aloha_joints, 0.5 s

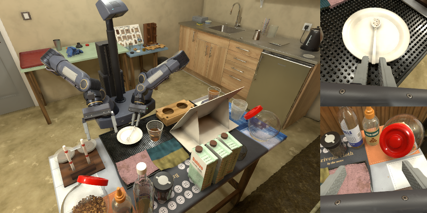R joints 55 13 67 98 115 -41 46, 566 -310 239, 75 -14 -65, -19 -98 -1, 101. L joints 8 46 57 134 57 -42 91, 371 -72 39, 50 -54 -67, -74 -67 0, 18. Torso joints 386. Base. Camera 1172 -428 782, -68 46 -58, 56 83 0
[0.146, 0.796, 0.993, 2.340, 0.993, -0.740, 1.583, 0.16, 0.965, 0.222, 1.168, 1.718, 2.012, -0.715, 0.796, 0.91, 0.386, 0.000, 0.000, 0.000]

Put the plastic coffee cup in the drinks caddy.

[0.154, 0.588, 1.053, 2.315, 1.301, -0.612, 1.413, 0.27, 0.965, 0.222, 1.168, 1.718, 2.012, -0.715, 0.795, 0.91, 0.386, 0.000, 0.000, 0.000]
